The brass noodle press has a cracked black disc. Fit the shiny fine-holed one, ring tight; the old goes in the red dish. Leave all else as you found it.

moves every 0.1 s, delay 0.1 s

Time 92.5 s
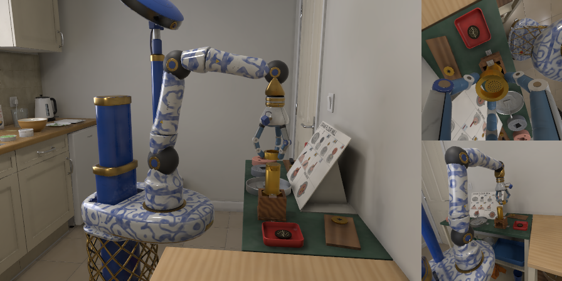C512 R551561504500600499445501583052t500467646i529517646m470517646e472492526

R504515513501495500500
R501511504
R500504501500499500500i482491494m518491494
hold
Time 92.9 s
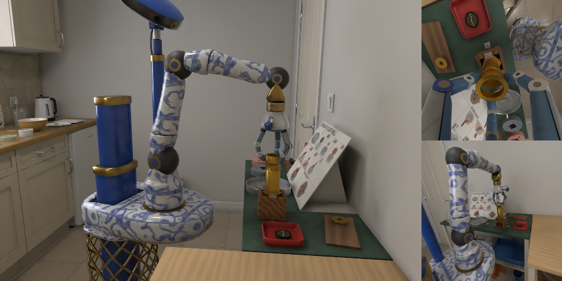C512 R553566509500600500440500580052t500467646i529517646m470517646e473492526

R500499500
hold
R500501500
R500504500
R500506499
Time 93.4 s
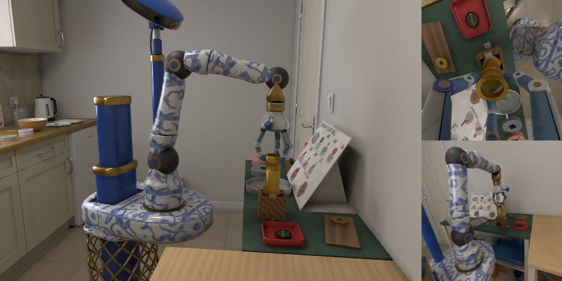C512 R553566509500600500440501580052t500467646i530517647m470517646e473492526

R500507500
R500507500
R500507500
R499507500
